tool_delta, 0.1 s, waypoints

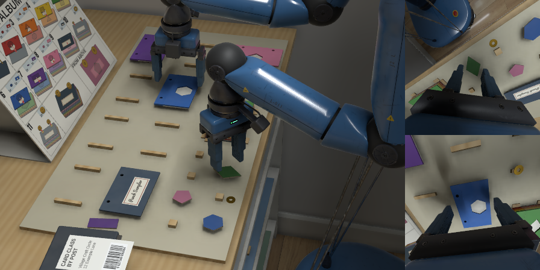R -76 868 1354, 0 100 0, 97 0 -24, 94. L 28 864 1044, 1 100 0, -84 1 -54, 42. Base. Camera 918, -1 61 79, 100 2 0

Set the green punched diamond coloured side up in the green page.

R500499500500500501500 L501501505499500500500 B500500500
